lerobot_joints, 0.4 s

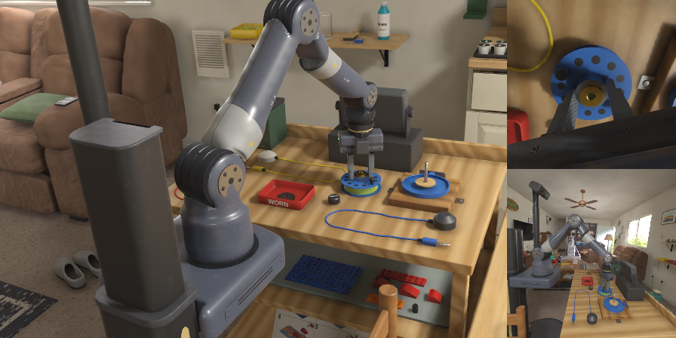R joints 11 53 76 0 51 -41, 565 -100 44, 0 0 -100, 50 -86 0, 39. Torso joints 552. Base. Camera -747 -672 751, 74 52 -43, 54 -84 -9
{"j1.pos": 11.2, "j2.pos": 52.6, "j3.pos": 76.1, "j4.pos": 0.1, "j5.pos": 51.4, "j6.pos": -41.4, "grip.pos": 36, "t1.pos": 551.7, "forward.pos": 0.0, "left.pos": 0.0, "turn_left.pos": 0.0}

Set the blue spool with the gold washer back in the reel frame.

{"j1.pos": 12.7, "j2.pos": 47.0, "j3.pos": 73.4, "j4.pos": 0.0, "j5.pos": 59.7, "j6.pos": -46.0, "grip.pos": 27, "t1.pos": 551.8, "forward.pos": 0.0, "left.pos": 0.1, "turn_left.pos": 0.0}
